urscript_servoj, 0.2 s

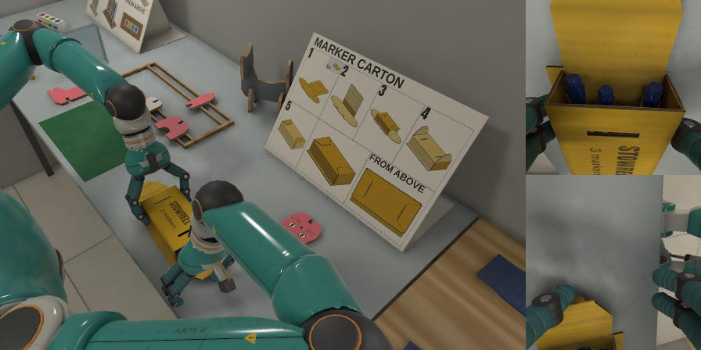R joints 128 83 -95 138 -72 66 83, 336 -151 25, -18 18 -97, -98 10 20, 65, tips 0 -41 145, 12 41 146, -12 41 147. L joints 115 68 -78 128 -82 62 76, 400 47 27, -6 -38 -92, 99 -13 -1, 80, tips 0 49 145, 12 -49 147, -12 -48 147. Torso joints 305. Base. Camera 158 -535 712, 47 52 -71, 74 -68 -1
servoj([2.2422, 1.4452, -1.6621, 2.4064, -1.2498, 1.1480, 1.4470]) # right
rq_move(124) # right
set_thumb([0.000, -0.041, 0.145]) # right
set_index([0.012, 0.041, 0.146]) # right
set_middle([-0.012, 0.041, 0.147]) # right
servoj([2.0032, 1.1924, -1.3533, 2.2284, -1.4277, 1.0831, 1.3284]) # left
rq_move(93) # left
set_thumb([0.000, 0.049, 0.145]) # left
set_index([0.012, -0.049, 0.147]) # left
set_middle([-0.012, -0.048, 0.147]) # left
set_torso([0.305])
set_base([0.000, 0.000, 0.0000])

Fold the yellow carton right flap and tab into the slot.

servoj([2.2380, 1.4362, -1.6618, 2.4028, -1.2504, 1.1404, 1.4375]) # right
rq_move(122) # right
set_thumb([0.000, -0.042, 0.146]) # right
set_index([0.012, 0.041, 0.147]) # right
servoj([2.0002, 1.1880, -1.3558, 2.2277, -1.4337, 1.0783, 1.3310]) # left
rq_move(123) # left
set_thumb([0.000, 0.034, 0.145]) # left
set_index([0.012, -0.036, 0.147]) # left
set_middle([-0.012, -0.035, 0.147]) # left
